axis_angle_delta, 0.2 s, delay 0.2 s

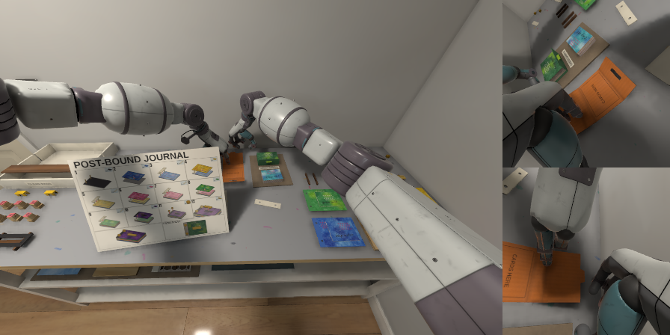R 915 101 58, 5 -31 -95, 34 90 -27, 33, tips 23 21 137, 24 95 139, 9 54 93. L 820 238 46, 15 28 -95, -18 95 25, 84, tips 22 14 152, 22 -127 154, 8 -54 93. Base. Head 5 43. Camera 221 7 570, 73 6 -68, 9 -100 0

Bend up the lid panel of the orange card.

right position: 0.6 2.8 -0.7; rotation: -0.51 -0.55 -0.66 2.4; gripper: 3.3; thumb: 0.0 0.0 0.0; index: 0.0 0.0 0.0; middle: 0.0 0.0 0.0
left position: -0.1 0.0 0.0; rotation: -0.08 -0.94 -0.32 1.7; gripper: 8.5; thumb: 0.0 0.0 0.0; index: 0.0 -0.2 0.0; middle: 0.0 0.0 0.0
base: 0.0 0.0 0.0
head: 0.0 -0.2
